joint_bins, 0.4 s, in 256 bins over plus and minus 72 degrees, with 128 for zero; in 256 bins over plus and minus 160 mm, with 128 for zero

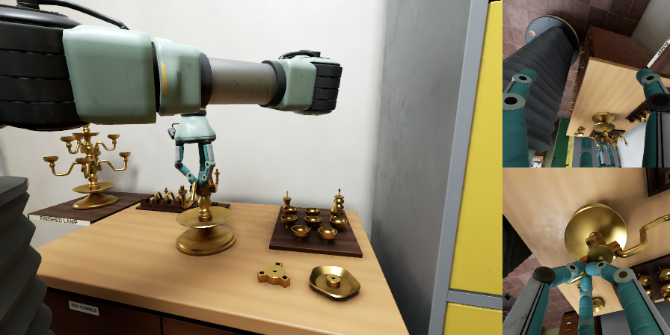R joints 106 89 -95 131 -126 126 -88, 291 -422 1070, -5 -2 -100, -5 -100 2, 4, tips 0 -11 146, 7 4 145, -10 5 146. L joints 89 30 -64 106 -116 125 40, 430 73 1153, -14 -28 -95, 99 4 -15, 142, tips 0 82 147, 71 -41 147, -71 -41 147. Torso joints 431. Base. Camera -272 -296 1198, 89 -42 -18, -43 -90 -2

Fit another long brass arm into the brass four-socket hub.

129 128 129 128 128 129 127 20 128 122 129 131 130 128 122 132 130 128 128 128 128 128 128 128 255 128 128 128 128 128 128 128 128 128 128 128 128 128
